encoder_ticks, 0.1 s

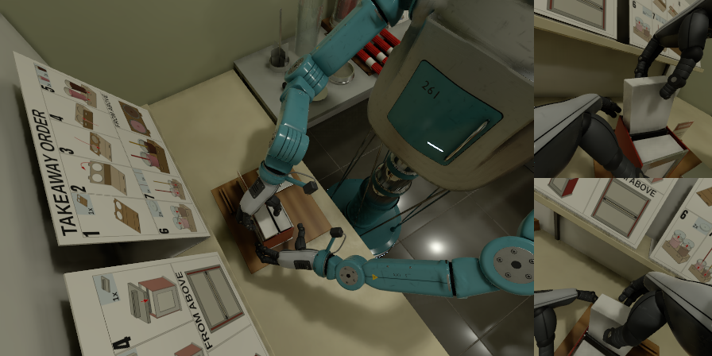R joints 49 14 -45 85 22 -81 57, 567 -75 224, -3 23 -97, 98 -16 -7, 53, tips 16 12 125, 21 80 126, 5 79 125. L joints 64 15 -105 54 13 13 126, 547 -35 131, -15 -81 -57, -98 19 0, 96, tips 15 19 119, 21 -111 121, 4 -112 122. Torso joints 453. Base. Camera 671 111 883, -24 -37 -90, -81 58 -2
2604,2208,1534,3019,2299,1127,2696,53,16,12,125,21,80,126,5,79,125,2777,2223,858,2658,2197,2195,3484,96,15,19,119,21,-111,121,4,-112,122,453,0,0,2048

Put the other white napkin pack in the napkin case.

2605,2206,1534,3017,2299,1128,2697,45,16,15,125,21,75,126,5,74,125,2763,2201,866,2633,2197,2194,3476,96,15,18,120,21,-107,124,4,-107,125,453,0,0,2048
